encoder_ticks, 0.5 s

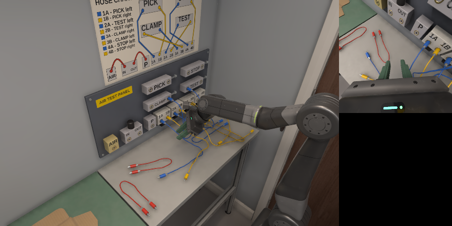R joints -5 12 87 25 49 -56, 564 53 142, 51 36 -78, 71 -68 15, 28. Torso joints 219. Base. Camera 33 640 804, 58 -58 -57, -70 -71 0
1995,2188,3037,2330,2605,1413,28,219,0,0,2048

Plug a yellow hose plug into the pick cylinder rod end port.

2040,2242,3008,2491,2905,968,28,219,0,0,2048
